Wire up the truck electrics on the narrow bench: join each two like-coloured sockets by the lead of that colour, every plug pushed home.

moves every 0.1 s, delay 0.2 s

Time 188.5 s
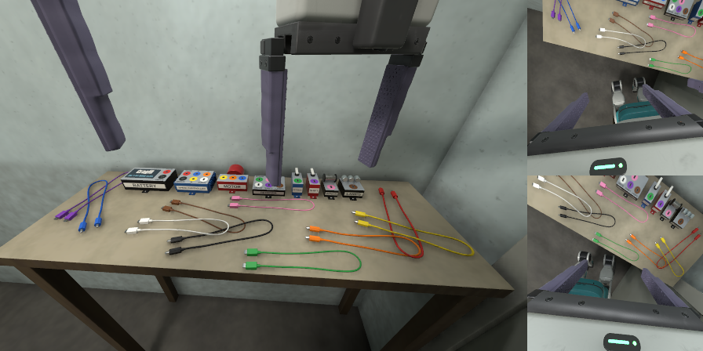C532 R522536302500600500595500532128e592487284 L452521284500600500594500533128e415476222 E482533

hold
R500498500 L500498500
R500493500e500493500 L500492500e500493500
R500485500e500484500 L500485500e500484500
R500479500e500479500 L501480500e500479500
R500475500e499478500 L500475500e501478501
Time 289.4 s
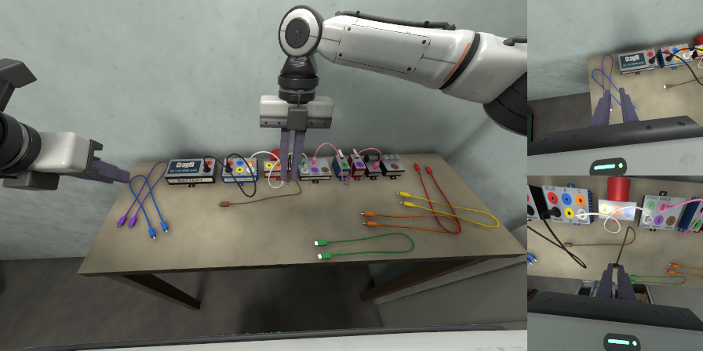C549 R518589319501597476600500502012e583528301 L426580312497588547600500505021e367529236 E498550

R521503501511476503500
R522503501511475504500e533500485
R522504502510475505500e535501482
R521503504509475506500
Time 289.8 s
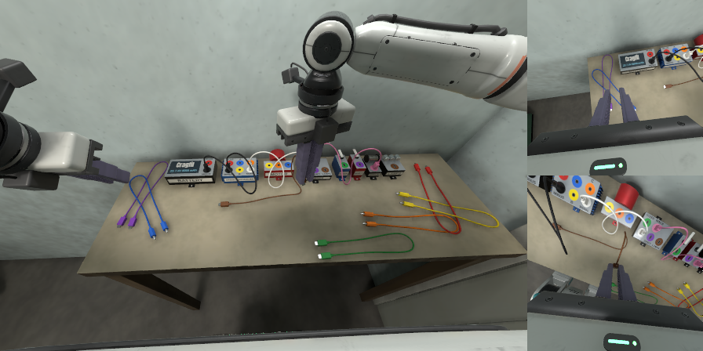C549 R527590319502600495592500540012e594527297 L426580312497588547600500505021e367529236 E498550

R520503506509475507500
R520502509508475508500
R518502512508475509500
R515501515507475510500
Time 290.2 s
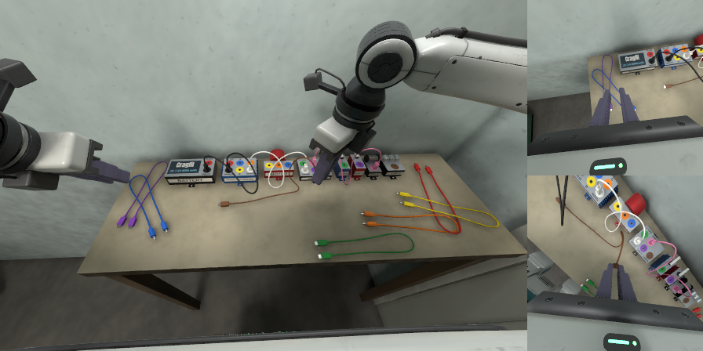C549 R536591321491599508570500571012e610530289 L426580312498588547600500505021e367529236 E498550

R513500516506475510500
R511499518505475511500
R510498520504475511500
R509498521504475511500
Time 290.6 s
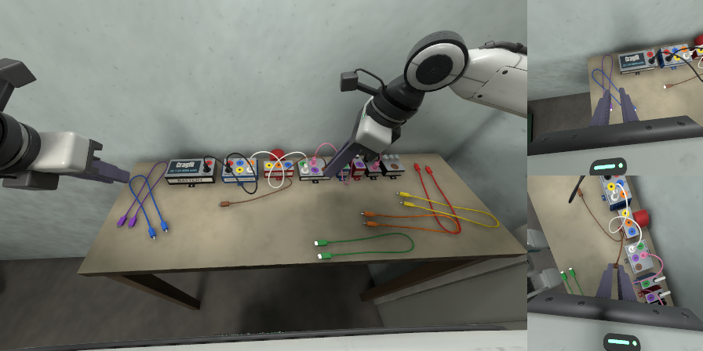C549 R543592328472595511538501592012e621535278 L426580312497588547600500505021e367529236 E498550

R508499522503476511500e497505504
R510504526502482509500
R512510529501488506500
R509521522
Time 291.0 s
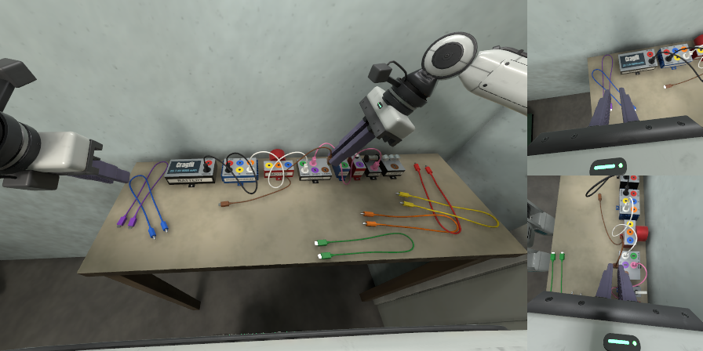C549 R547591338454589501503501600012e623539276 L426580312497588547600500505021e367529236 E498550

R504528512501498500500
R502525504
R501518501
R501509501
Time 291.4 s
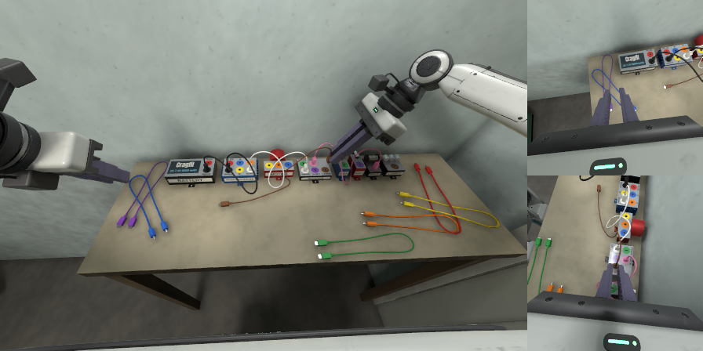C549 R550601346450587497495500600012e618543281 L426580312497588547600500505021e367529236 E498550

R500503500
hold
hold
R500504500
R500508500501500501500
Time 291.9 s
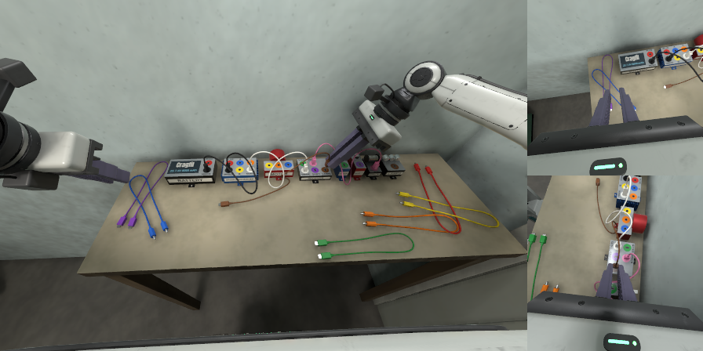C549 R550604346451587498495500600012e618545281 L426580312497588547600500505021e367529236 E498550

R500508500
R501505500
R500505500
R500508500
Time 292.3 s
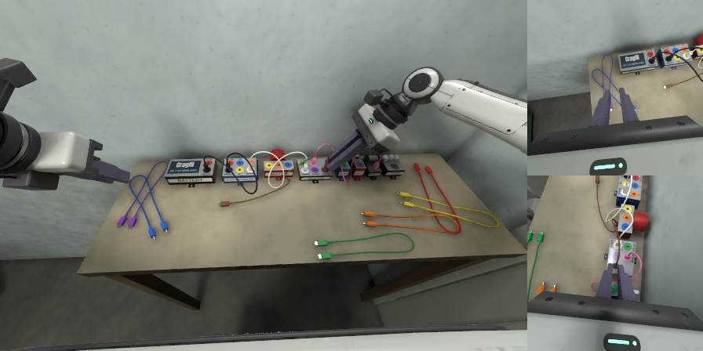C549 R550606346450587499495499600012e619547280 L426580312497588547600500505021e367529236 E498550

R500512500
R500515499
R500513499
R500512499
